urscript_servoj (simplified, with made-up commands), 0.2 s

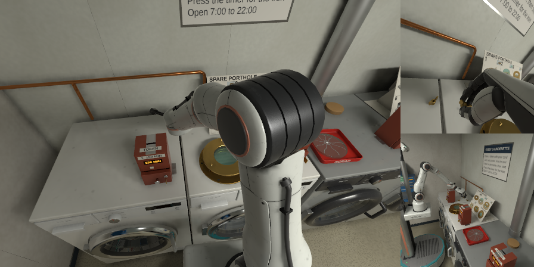R joints -22 16 118 -96 36 123, 684 142 966, 31 9 -95, 81 -54 22, 9, tips 21 48 177, 34 78 178, 9 78 178, -15 61 80, -31 59 72. Torso joints 519. Base. Head -6 46. Camera 22 149 1587, 69 -7 -72, -10 -99 0
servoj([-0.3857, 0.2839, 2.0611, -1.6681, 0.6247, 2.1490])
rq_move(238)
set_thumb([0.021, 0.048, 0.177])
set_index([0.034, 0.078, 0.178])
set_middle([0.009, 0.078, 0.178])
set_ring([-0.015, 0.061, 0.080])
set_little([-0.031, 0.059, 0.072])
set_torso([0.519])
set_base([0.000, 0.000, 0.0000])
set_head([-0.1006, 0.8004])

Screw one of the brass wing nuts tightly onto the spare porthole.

servoj([-0.3357, 0.2517, 2.0309, -1.3758, 0.7358, 1.8651])
rq_move(255)
set_thumb([0.022, 0.061, 0.173])
set_index([0.032, 0.071, 0.176])
set_middle([0.009, 0.072, 0.175])
set_ring([-0.015, 0.061, 0.079])
set_little([-0.030, 0.059, 0.073])
set_base([0.000, 0.000, 0.0001])
